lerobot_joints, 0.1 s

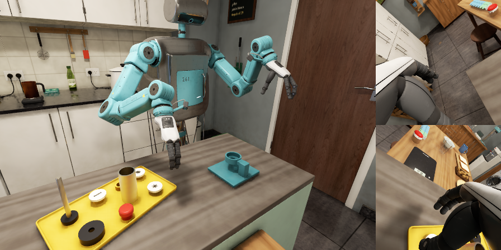R joints 12 40 0 119 19 -92 43, 452 -399 115, -1 1 -100, 87 -50 -1, 60, tips 15 10 124, 24 85 125, 6 86 125. L joints 56 0 -24 101 6 -114 26, 550 99 272, 0 0 -100, -100 0 0, 96, tips 15 12 123, 21 -106 124, 4 -106 125. Torso joints 347. Base. Camera 868 -727 437, -67 64 -36, 69 73 1
{"right_j1.pos": 12.1, "right_j2.pos": 40.0, "right_j3.pos": -0.5, "right_j4.pos": 119.0, "right_j5.pos": 19.0, "right_j6.pos": -92.4, "right_j7.pos": 43.3, "right_grip.pos": 63, "right_thumb_x.pos": 15.3, "right_thumb_y.pos": 10.1, "right_thumb_z.pos": 124.4, "right_index_x.pos": 23.9, "right_index_y.pos": 84.5, "right_index_z.pos": 125.3, "right_middle_x.pos": 6.1, "right_middle_y.pos": 86.4, "right_middle_z.pos": 125.4, "left_j1.pos": 55.9, "left_j2.pos": -0.2, "left_j3.pos": -24.0, "left_j4.pos": 101.3, "left_j5.pos": 5.8, "left_j6.pos": -113.6, "left_j7.pos": 25.8, "left_grip.pos": 100, "left_thumb_x.pos": 15.2, "left_thumb_y.pos": 12.0, "left_thumb_z.pos": 123.1, "left_index_x.pos": 21.2, "left_index_y.pos": -105.6, "left_index_z.pos": 124.2, "left_middle_x.pos": 4.1, "left_middle_y.pos": -106.2, "left_middle_z.pos": 125.3, "t1.pos": 347.1, "forward.pos": 0.0, "left.pos": 0.0, "turn_left.pos": 0.0}

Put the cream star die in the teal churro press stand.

{"right_j1.pos": 6.4, "right_j2.pos": 39.2, "right_j3.pos": 3.4, "right_j4.pos": 115.2, "right_j5.pos": 14.3, "right_j6.pos": -87.8, "right_j7.pos": 47.2, "right_grip.pos": 67, "right_thumb_x.pos": 15.3, "right_thumb_y.pos": 7.8, "right_thumb_z.pos": 124.4, "right_index_x.pos": 23.9, "right_index_y.pos": 85.8, "right_index_z.pos": 125.3, "right_middle_x.pos": 6.1, "right_middle_y.pos": 85.8, "right_middle_z.pos": 125.3, "left_j1.pos": 55.9, "left_j2.pos": -0.2, "left_j3.pos": -24.0, "left_j4.pos": 101.3, "left_j5.pos": 5.8, "left_j6.pos": -113.6, "left_j7.pos": 25.8, "left_grip.pos": 100, "left_thumb_x.pos": 15.2, "left_thumb_y.pos": 12.0, "left_thumb_z.pos": 123.1, "left_index_x.pos": 21.2, "left_index_y.pos": -105.6, "left_index_z.pos": 124.2, "left_middle_x.pos": 4.1, "left_middle_y.pos": -106.2, "left_middle_z.pos": 125.3, "t1.pos": 347.1, "forward.pos": -0.1, "left.pos": -0.1, "turn_left.pos": 0.0}
